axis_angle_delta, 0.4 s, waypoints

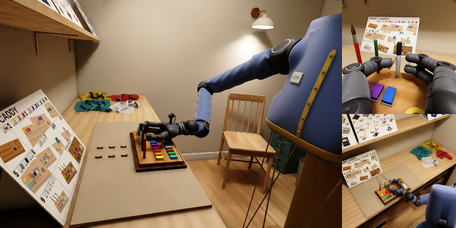R 739 -163 889, 93 36 0, 36 -93 0, 26, tips 0 -25 159, 15 23 160, -15 23 160. Base. Camera 740 645 1237, -15 -94 -30, -99 13 8

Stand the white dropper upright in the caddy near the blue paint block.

position: -3.1 -1.1 2.3; gripper: 3.1; thumb: 0.0 -0.3 0.0; index: 0.0 0.4 0.0; middle: 0.0 0.4 0.0
base: 0.0 0.0 0.0
